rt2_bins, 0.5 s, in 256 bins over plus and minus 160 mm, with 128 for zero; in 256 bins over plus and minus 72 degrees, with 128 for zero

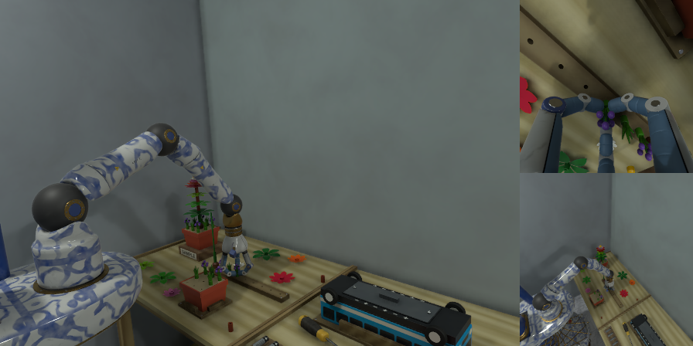R 586 33 21, 1 0 -100, -26 97 0, 7, tips 0 -13 132, 10 6 132, -9 5 132. Base. Camera -190 -902 599, 69 70 -18, 70 -71 -6

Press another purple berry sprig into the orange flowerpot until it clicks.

0 123 124 168 128 128 128 255 128 128 128 128 128 128 127 128 128 128 128 128
